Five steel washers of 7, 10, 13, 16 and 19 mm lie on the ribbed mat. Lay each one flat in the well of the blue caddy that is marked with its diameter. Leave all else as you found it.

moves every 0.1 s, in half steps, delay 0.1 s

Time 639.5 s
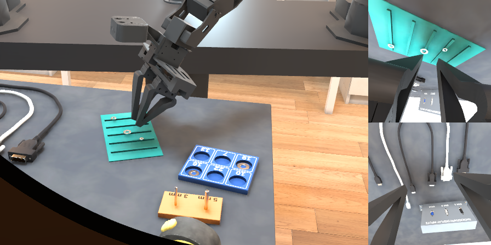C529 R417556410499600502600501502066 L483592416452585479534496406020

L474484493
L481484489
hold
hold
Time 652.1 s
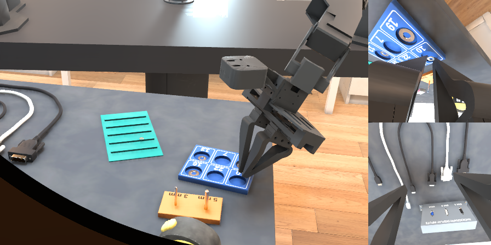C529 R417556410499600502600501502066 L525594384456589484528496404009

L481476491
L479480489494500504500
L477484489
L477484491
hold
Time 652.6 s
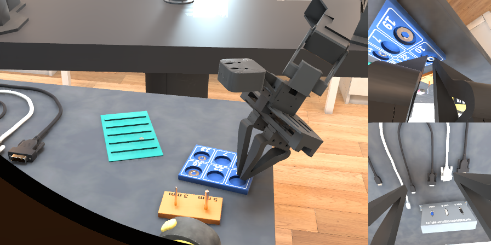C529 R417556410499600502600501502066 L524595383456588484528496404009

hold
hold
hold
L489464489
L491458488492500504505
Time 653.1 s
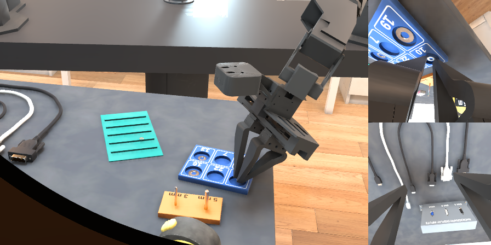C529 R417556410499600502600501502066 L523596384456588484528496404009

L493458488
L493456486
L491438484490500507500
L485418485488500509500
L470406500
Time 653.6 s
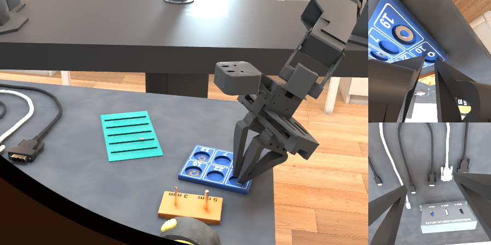C529 R417556410499600502600501502066 L523596383456588484528496404014

L449400519488496509500
L421408549490496507500
L392426574492496506500
L375436589492498506500
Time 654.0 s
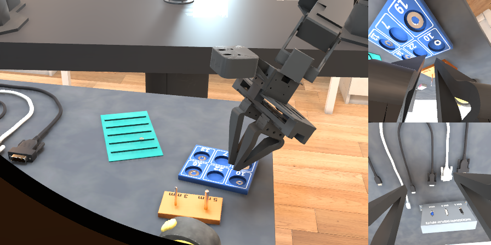C529 R417556410499600502600501502066 L518590387456588481531495405014

L371444592492498506500
L377462585492496504500
L384478579494496504500
L400486568494496504500
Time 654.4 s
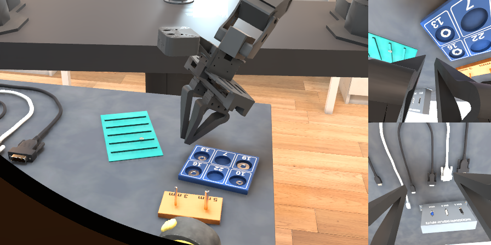C529 R417556410499600502600501502066 L502590400456588481533496406014

L413492555494496504500
L438496532
L456492509
L472488494
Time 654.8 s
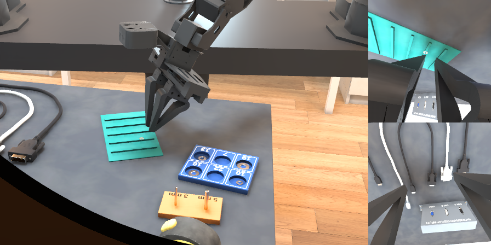C529 R417556410499600502600501502066 L489592412457588480535496406014

L481484487
L483480489
hold
hold
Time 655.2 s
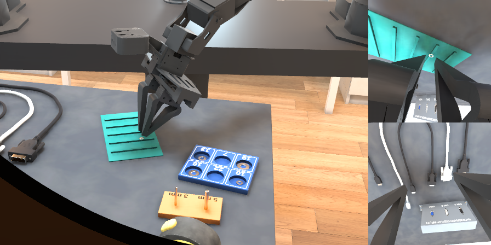C529 R417556410499600502600501502066 L487595412457588479535495407014

hold
L486474493
L483478491496500506500
L481480491
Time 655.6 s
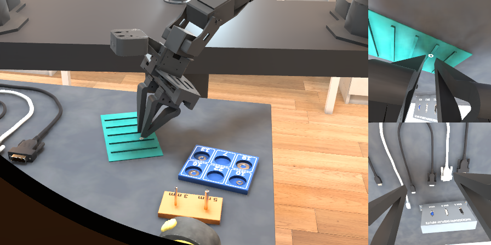C529 R417556410499600502600501502066 L487595411457588479535495407014

L482480493
L482478493
L484474495
hold
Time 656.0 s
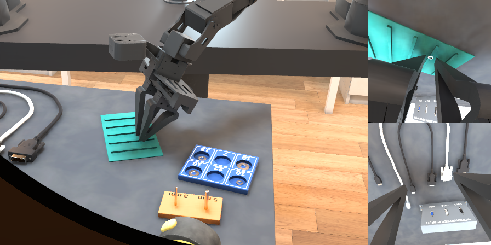C529 R417556410499600502600501502066 L486596411457588479535495407014

hold
L488462493
L487454491494500506500
L487452491
L487452489
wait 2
L487452489492500508497
L487452489492500508496
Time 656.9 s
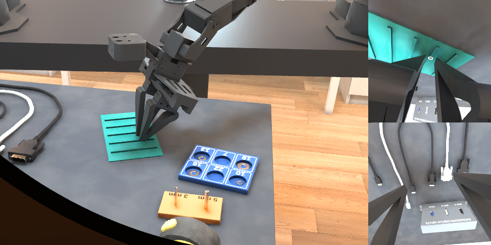C529 R417556410499600502600501502066 L486596411458588480535495406014

hold
L489454491494500506497
hold
hold
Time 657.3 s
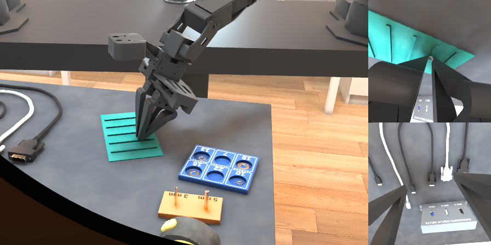C529 R417556410499600502600501502066 L486596411457588479535495406006

hold
hold
L485430487491500511496
L485408483489500513500
L503398478491504511500
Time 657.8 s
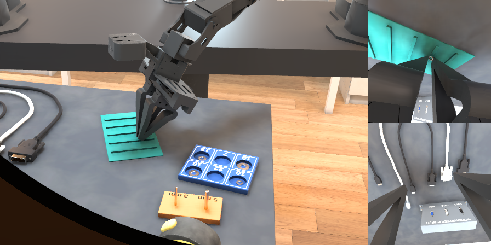C529 R417556410499600502600501502066 L486596411457588479535495406006

L528396472492506506509
L562410460494508504500
L591426447496508502509
L609436438496508502509
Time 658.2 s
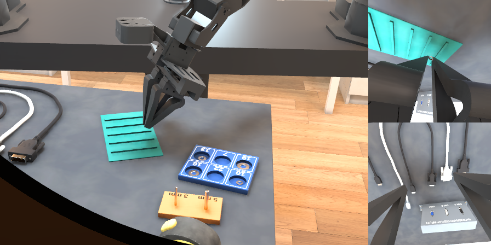C529 R417556410499600502600501502066 L491590409456588481530494405006

L617444437498508500509
L613448443498510500500
L605458450498510500509
L592480461500510500500
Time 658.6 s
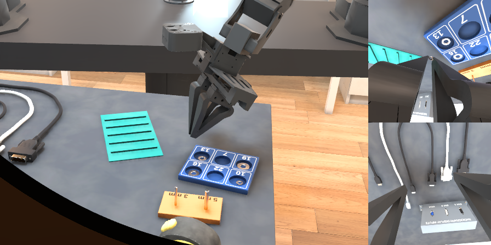C529 R417556410499600502600501502066 L509589401458590485524495403006

L574498470502508498500
L539496476500506500500
L501486480496504504500
L481486487
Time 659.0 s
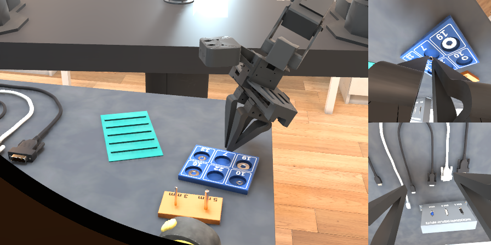C529 R417556410499600502600501502066 L521592397460591489520497402007

L475482487
hold
L482478493494502504500
hold
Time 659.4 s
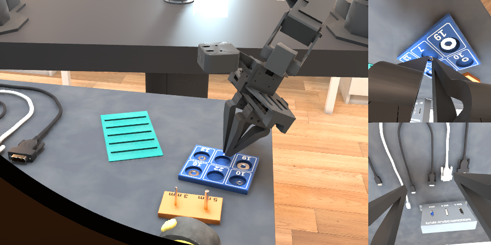C529 R417556410499600502600501502066 L520594396460591489519497402007

hold
L479482491
L475488489
L473490490
L475488491
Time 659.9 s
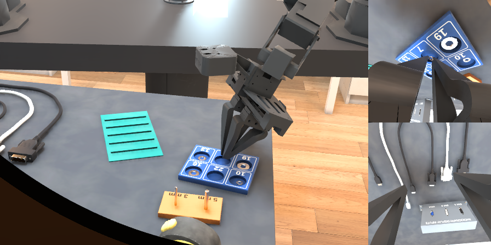C529 R417556410499600502600501502066 L519595396459591489519496402007

hold
hold
hold
L486474493
L486472493
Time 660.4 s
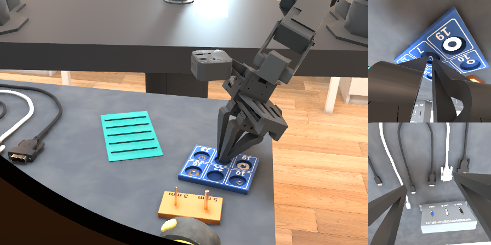C529 R417556410499600502600501502066 L518596396459591489519496402007

L487468491494500504500
L491462490494500504510
L491460490
L491456490
L489438487490500507500
L487416483486500509500
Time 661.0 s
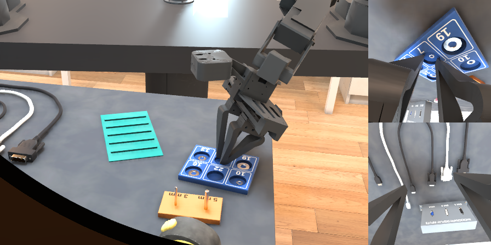C529 R417556410499600502600501502066 L518596396460591489519497402017

L489390487488500509497
L496370496490498507540
L515364517494498504540
L532364536494500504540
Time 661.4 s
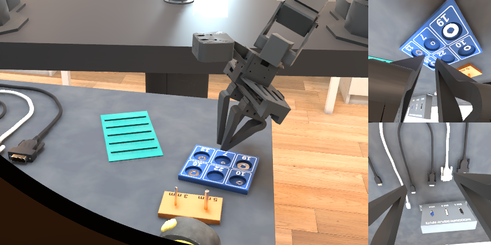C529 R417556410499600502600501502066 L518588396459590488519496402031

L543370550494500504519
L547380551
L542400542
L534420528
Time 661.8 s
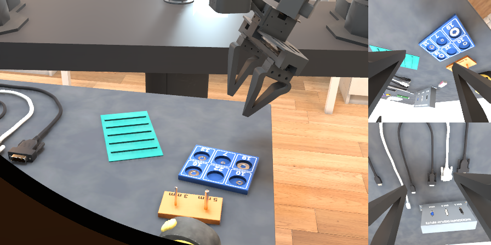C529 R417556410499600502600501502066 L525574406460591489518496402066

L521438515
hold
hold
hold
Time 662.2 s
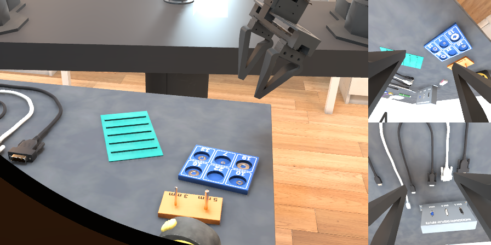C529 R417556410499600502600501502066 L528571408460591489519496402066

hold
hold
hold
hold
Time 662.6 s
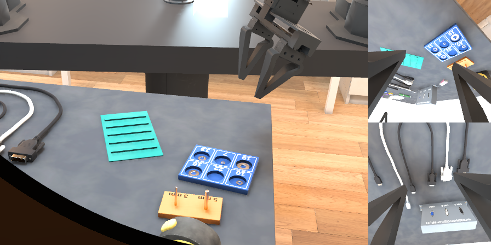C529 R417556410499600502600501502066 L528571409460591489519496402066

hold
hold
hold
hold
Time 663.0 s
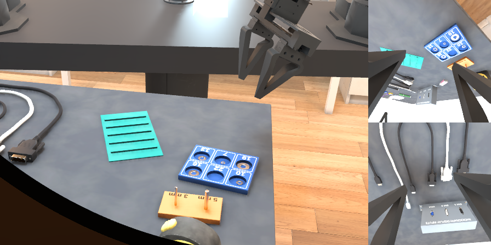C529 R417556410499600502600501502066 L528571409460591489519496402066

done
